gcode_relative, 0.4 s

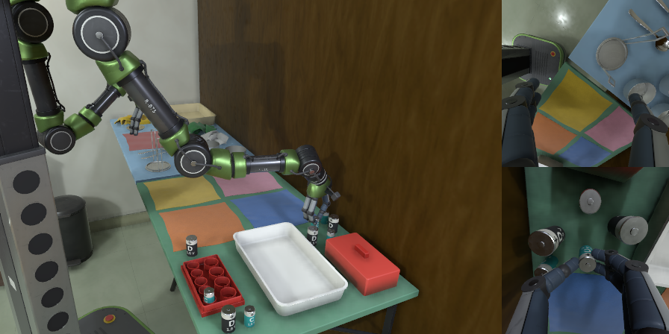R 585 -554 857, 0 0 -100, -99 15 0, 16, tips 0 -16 144, 12 17 146, -12 17 146. L 462 202 1026, 0 0 -100, 98 17 0, 126, tips 0 75 145, 12 -74 147, -12 -74 147. Base. Camera -408 -1111 1523, 70 60 -40, 66 -75 3

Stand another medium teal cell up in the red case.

T1 G91 G1 X-18.6 Y2.1 Z62.9 A0.0 B-0.1 C-0.7 S1.4
T1 M100 (thumb) 0.0 1.7 -0.7
T1 M100 (index) 0.0 -2.1 -0.6
T1 M100 (middle) 0.0 -1.6 -0.9
